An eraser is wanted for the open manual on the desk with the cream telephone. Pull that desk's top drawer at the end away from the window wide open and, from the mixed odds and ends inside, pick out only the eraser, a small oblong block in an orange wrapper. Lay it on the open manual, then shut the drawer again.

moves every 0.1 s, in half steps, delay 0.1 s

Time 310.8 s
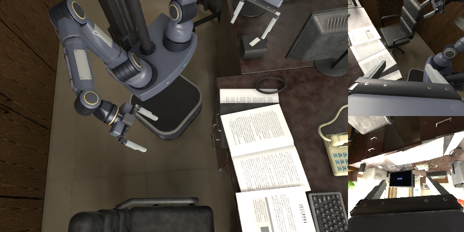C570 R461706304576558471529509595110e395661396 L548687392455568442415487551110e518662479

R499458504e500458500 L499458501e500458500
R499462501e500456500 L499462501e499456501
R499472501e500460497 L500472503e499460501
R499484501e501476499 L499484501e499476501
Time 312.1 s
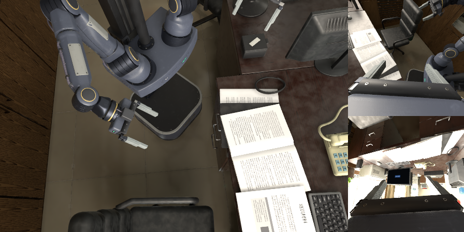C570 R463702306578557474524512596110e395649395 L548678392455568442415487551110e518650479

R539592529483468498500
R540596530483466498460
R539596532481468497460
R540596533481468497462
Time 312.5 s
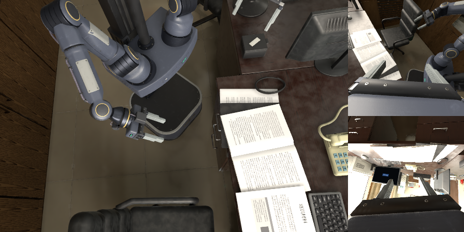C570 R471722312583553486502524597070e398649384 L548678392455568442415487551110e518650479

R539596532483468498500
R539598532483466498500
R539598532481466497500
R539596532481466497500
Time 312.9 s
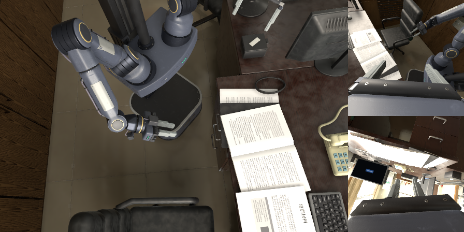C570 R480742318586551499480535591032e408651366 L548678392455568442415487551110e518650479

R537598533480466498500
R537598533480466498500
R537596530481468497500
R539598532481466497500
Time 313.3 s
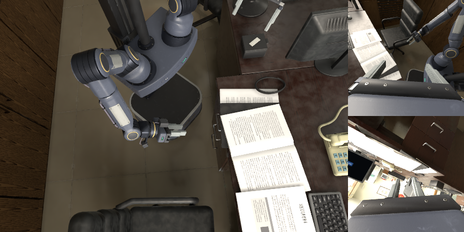C570 R488763325586550513460548579032e421660346 L548678392455568442415487551110e518650480

R536598532481466497500
R536600532481468497500
R536600532482468500500
R536598532482468500500
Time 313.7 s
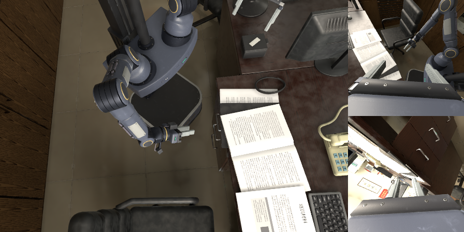C570 R496784331582550527445558560032e433676329 L548678392455568442415487551110e518650480

R539594532483468498500
R539594532483468498500
R542592534480466498500
R543590536480468498500
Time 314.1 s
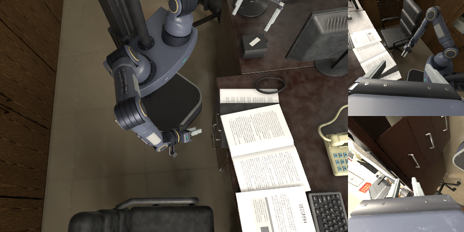C570 R504805338575553539434565538032e445694320 L548678392455568442415487551110e518650480

R546586536481468497500
R550582537483468498500e573574508
R552576538483468498500
R550566537483472498500
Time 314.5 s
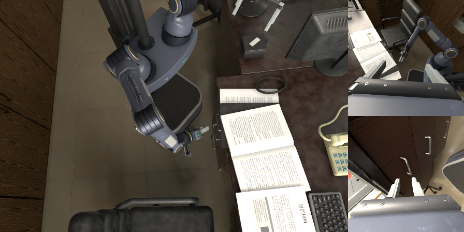C570 R515823345565557549429570512032e458711319 L548678392455568442415487551110e518650480

R537546528487480499500
R527530521492486500500 L497498503
R510514509494494500500
hold
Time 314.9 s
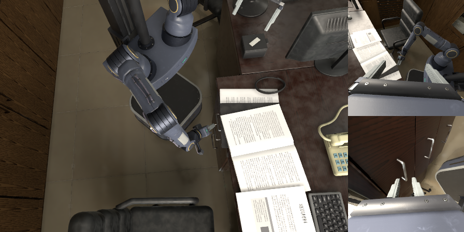C570 R522832351558561553429571497032e468720323 L548678393455568442415487551110e517650480

R499498499
hold
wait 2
R499496501
hold
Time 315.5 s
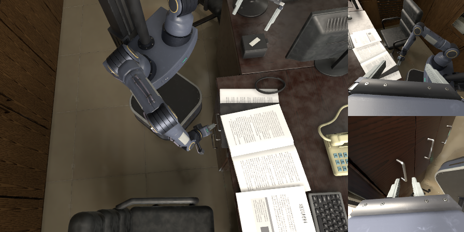C570 R522832351559561553429571496032e469720323 L548678393455568442415487551110e517650480

hold
hold
R509508508500498500492
R521518516500496500500 L499500499
R531524522501494499500 L496510486499498501500
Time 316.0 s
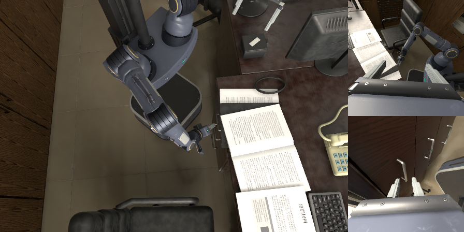C570 R523833351558561553429571496032e469721324 L548678393455568442415487551110e517650480

R533528526 L493524469499496501500
R528526525500498500500 L490542448497494503500
R525524523500498500500 L486554431496490504500
R522520520 L483564420496488504500
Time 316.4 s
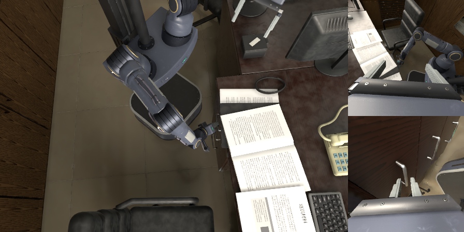C570 R529838356557561555430571494024e474727326 L547682386456567440414487549110e519650478

R517518517500500500476 L481568419496488504500
R508510509 L480572423496488504500
R500502503 L476578425496486504500
R487502502 L473580431496484504500
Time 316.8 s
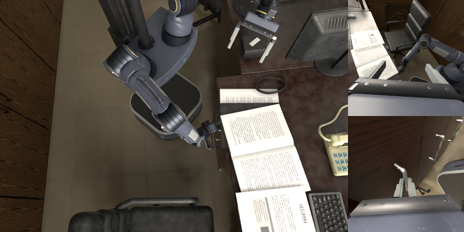C570 R533842359557561556430571494010e476731328 L544697370458564435411485542110e522651471

R469502502e493500493 L469580438499484504500
R442502499e478494483 L465586443499484504500e513510458
R422502498 L460588449500482503500e514508457
R402502496 L458588457502482504500
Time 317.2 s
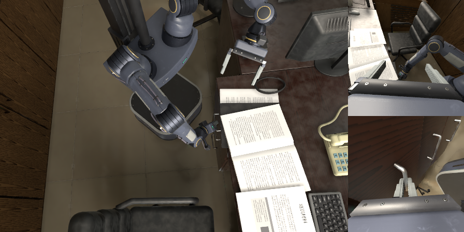C570 R528842359557560555430571494010e474730327 L539714356463562430407482533110e525653463

R391502494 L454594464503482503500
R383502493 L454594473504482501500
R379502492 L451598480506480500500
R379502492 L449596492506480500500
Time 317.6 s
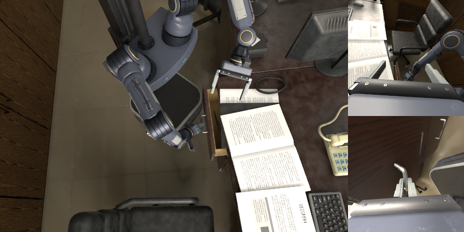C570 R508842357557560555430572494010e462729319 L530734348471562427404479521110e528655454

R380504490 L449594503507480498500
R383504490e444500482 L449594516508482497500e524520479
R380504490e445502483 L446594527511482494500e593576483
R379504489 L444592542511482491500e617600486
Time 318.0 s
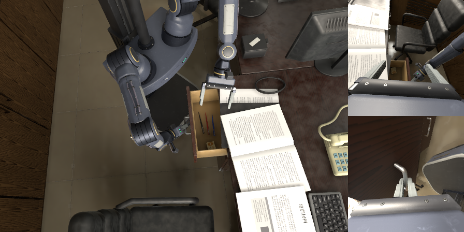C570 R484842355557560556431572494010e449729314 L520753347482566427402480506110e533661447

R382504489 L449580548506480490500e602600478
R386504487 L447568560506482487500e549572463
R386504487 L450562571510484485500
R400504486 L456550579509486484500
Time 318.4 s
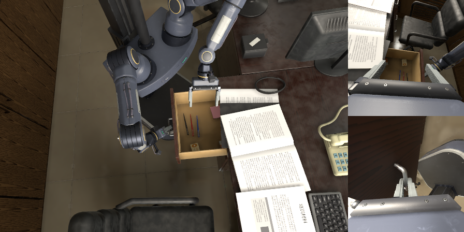C570 R461842354557560556431572494010e437730311 L509771357495572431401487493110e551678442

R420504488 L466540577506488484500
R444504491 L477526562506492487500
R460504491 L487516545505494491500
R478504491 L494508524
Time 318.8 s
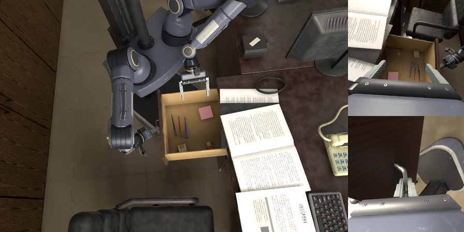C570 R445842352557560556431572494010e427731310 L501780372509576435401498484110e550684433

R488504492
L499500501501500499500
hold
hold
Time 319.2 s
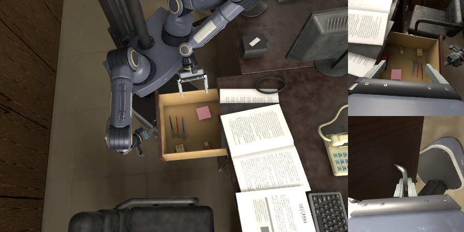C570 R442842352557560557431572494010e426731310 L500781375511576437402500482110e549684431

hold
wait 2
L500498503
hold
hold
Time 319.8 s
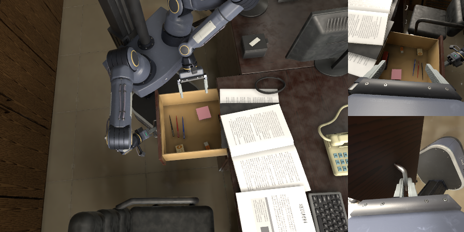C570 R442842352557560557431572494010e426731310 L500781375511577437402500482110e549684431

hold
L502514486497496500460
L505532470496490499460
L511554448494482498460
L513566434493478496500
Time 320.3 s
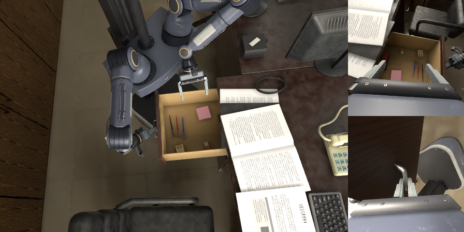C570 R442842352557560557431572494010e426731310 L501784372514576436402500479110e549689427

L515578425491476498500
L518584422490474496460
L518584425490476496460
L519584431491480498500
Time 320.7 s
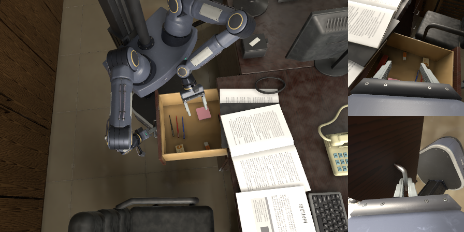C570 R442842352557560557430572494010e426731310 L504800356526572435407501463071e546707412

L520590435493482499500
L520594438494484498500
L522596442496488499500
L522598448496492499500
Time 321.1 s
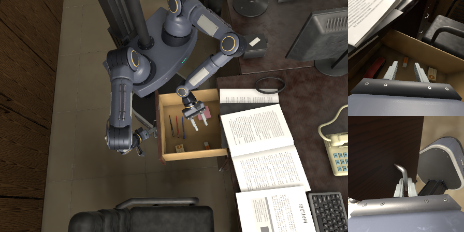C570 R442842352557560557430572494010e426731310 L509819342537568436413500450046e540726404

L524598455
L520590462
L517570472500500500500
L510546482e481534497
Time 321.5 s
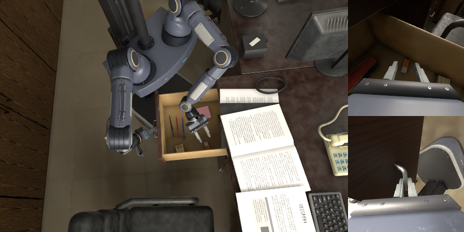C570 R442842352557560557430572494010e426731310 L514839332540567437415500447046e534744401

L505522491e489516498
Le496504499
hold
hold
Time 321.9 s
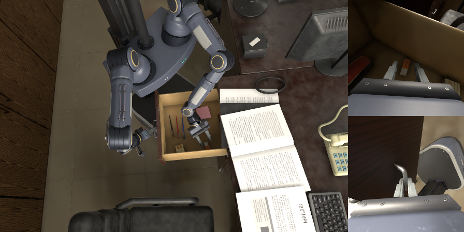C570 R442842352557560557430572494010e426731310 L515845330540567437415500447046e532748401

L500504497500506500500
L501510496500512500500
L502518494500520500500
L502524491499524501500
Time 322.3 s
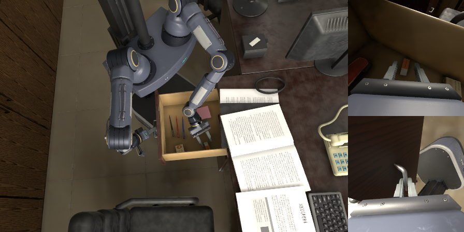C570 R442842352557560557430572494010e426731310 L515847329536567435412500452046e532748401

L505530488499522501500
L505534488500516500500
L506534487500510500500
L506528490
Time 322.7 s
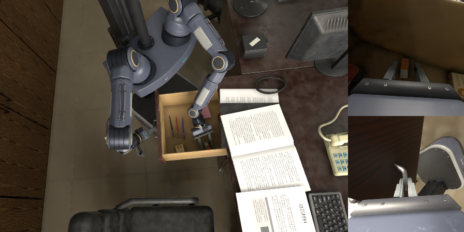C570 R442842352557560557430572494010e426731310 L516854326526567430406500465046e533752403

L504516496
hold
L501498501
L501498501500500500460
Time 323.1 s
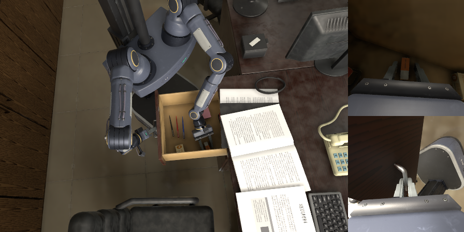C570 R442842352557560557430572494010e426731310 L517857325525567430406500465046e532756403

L501498501500500500460
L500498500500500500460
hold
L499498501500500500463
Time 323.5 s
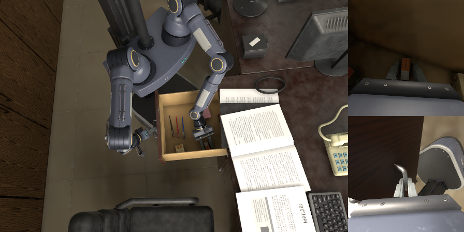C570 R442842352557560557430572494010e426731310 L517857325525567430406500465030e532756403

hold
hold
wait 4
L494480500
L487456499
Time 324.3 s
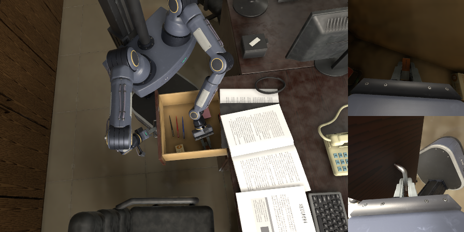C570 R442842352557560557430572494010e426731310 L517857325525567430406500465021e532756403

L480428498e509438484
L476410500e509422484
L476396500e512414489
L480388498e512410495
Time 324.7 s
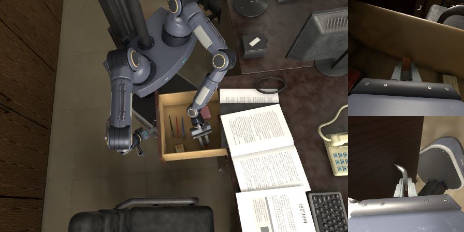C570 R442842352557560557430572494010e426731310 L513844325525567430406500465021e534744401

L487388499e510406498
L493388499e509404505
L497386500e506402511
L500388503
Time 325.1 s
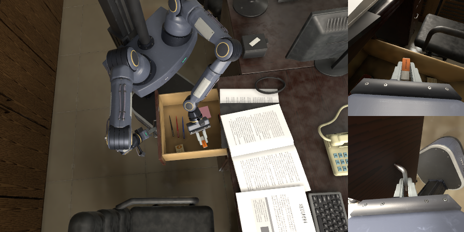C570 R442842352557560557430572494010e426731310 L511821324525567430406500465021e536725401

L506386502
L517390502
L543398503500498500500
L567416506
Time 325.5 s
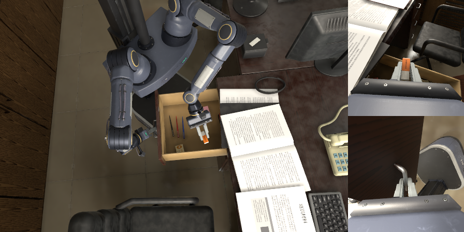C570 R442842352557560557431572494010e426731310 L512798325525567430406500465021e538705406

L591440509500496500500
L604466509500496500500
L611486508500494500500
L615496509499494499500
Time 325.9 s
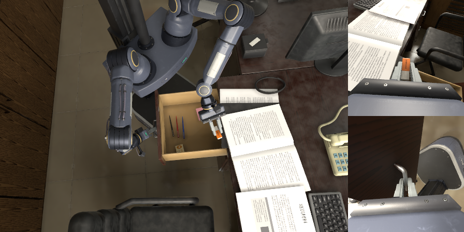C570 R442842352557560557431572494010e426731310 L529785326527567431407500463021e544694417

L611500510499494499500
L611502510
L597504508500496500500
L583512509500496500500
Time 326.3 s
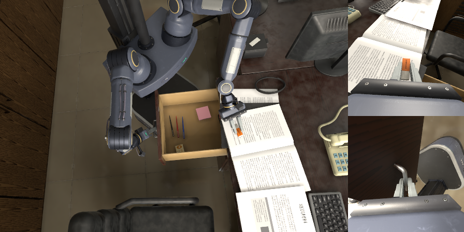C570 R442842352557560557431572494010e426731310 L550785328530567432408500460021e551694425

L564524506
L554536505500498500500
L534540504
L513534503
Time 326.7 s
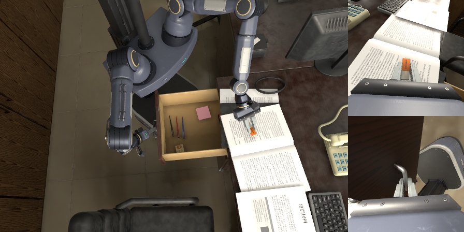C570 R442842352557560557430572494010e426731310 L568790329531567433409500458021e555699428

L503522503
hold
hold
hold
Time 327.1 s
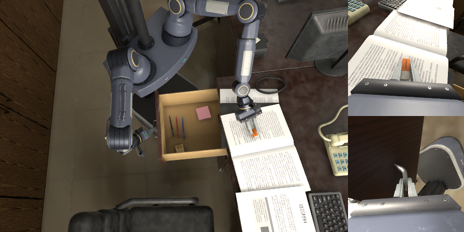C570 R442842352557560557430572494010e426731310 L570795330531567433409500458021e557704428

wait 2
L499502501
L499506501
L499510501
L499510501
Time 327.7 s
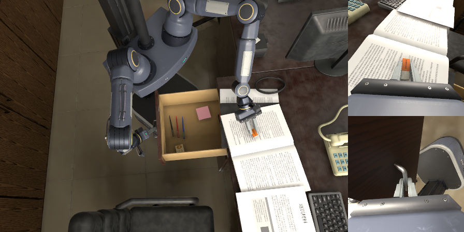C570 R442842352557560557430572494010e426731310 L569796330531567433409500458021e557704428

R499500501500500500500 L499498501
hold
hold
hold
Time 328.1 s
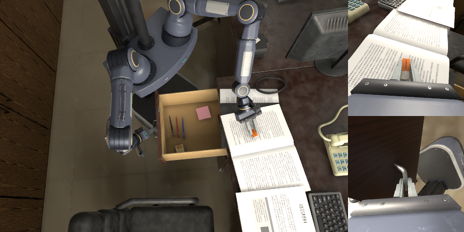C570 R442842352557559557431572494010e426731310 L569796330531567433409500458021e558705428

hold
hold
L499498501500500500521
hold
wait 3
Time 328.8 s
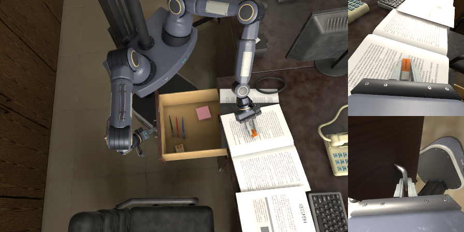C570 R442842352557559557431572494010e426731310 L569796330531567433409500458030e557704427

hold
hold
hold
R514500502 L496482510
R531500504 L493460520
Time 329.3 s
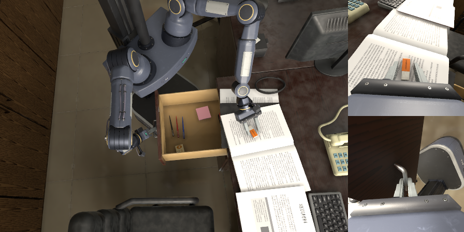C570 R442842352557559557431572494010e426731310 L569796330531567433409500458042e557704428

R555500504 L488436532
R570500506 L483422544
R591500506 L476410557
R602500508 L476412567
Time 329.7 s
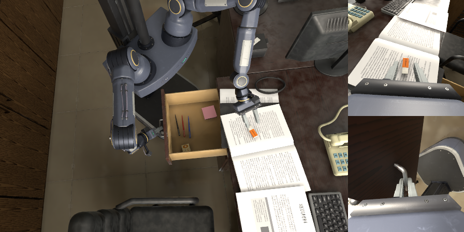C570 R451842353557560557430572494010e431730310 L567785335531567433409500458042e556694433

R608502508497502500500e564496509 L475418574
R608502508 L472424577
R608502508 L470428575
R608502508 L474436568
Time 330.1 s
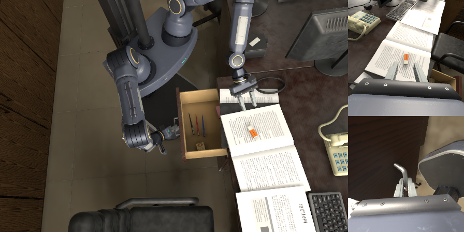C570 R475842355557560557430571494010e443729312 L560765351531567433409500458042e551676447

R608502508 L482450553
R607502506 L488468538
R608504508 L493484520
R609504506497502503500
